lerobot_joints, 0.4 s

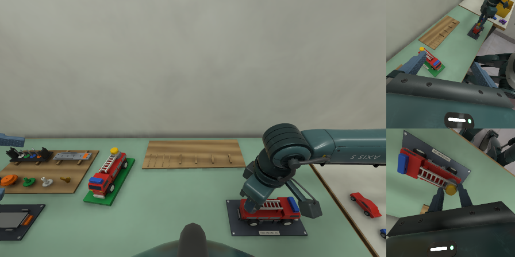R joints 87 51 -95 136 -97 86 -136, 307 -158 103, 1 1 -100, -66 75 -1, 34. L joints -29 56 65 127 -57 91 -43, 290 335 278, 38 -73 -57, -90 -42 -6, 110. Torso joints 311. Base. Head 0 40. Camera 114 0 509, 77 0 -64, 0 -100 0
{"right_j1.pos": 87.3, "right_j2.pos": 50.5, "right_j3.pos": -95.5, "right_j4.pos": 136.0, "right_j5.pos": -97.4, "right_j6.pos": 85.6, "right_j7.pos": -135.7, "right_grip.pos": 31, "left_j1.pos": -28.8, "left_j2.pos": 55.7, "left_j3.pos": 64.5, "left_j4.pos": 127.0, "left_j5.pos": -56.7, "left_j6.pos": 90.9, "left_j7.pos": -42.7, "left_grip.pos": 100, "t1.pos": 311.2, "forward.pos": 0.0, "left.pos": 0.0, "turn_left.pos": 0.0, "pan.pos": -0.1, "tilt.pos": 39.9}

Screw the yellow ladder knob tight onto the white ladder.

{"right_j1.pos": 88.9, "right_j2.pos": 50.7, "right_j3.pos": -97.1, "right_j4.pos": 135.9, "right_j5.pos": -96.8, "right_j6.pos": 84.3, "right_j7.pos": -163.9, "right_grip.pos": 19, "left_j1.pos": -28.8, "left_j2.pos": 55.7, "left_j3.pos": 64.6, "left_j4.pos": 127.0, "left_j5.pos": -56.7, "left_j6.pos": 90.9, "left_j7.pos": -42.7, "left_grip.pos": 100, "t1.pos": 311.1, "forward.pos": 0.1, "left.pos": 0.0, "turn_left.pos": 0.0, "pan.pos": 0.0, "tilt.pos": 39.9}
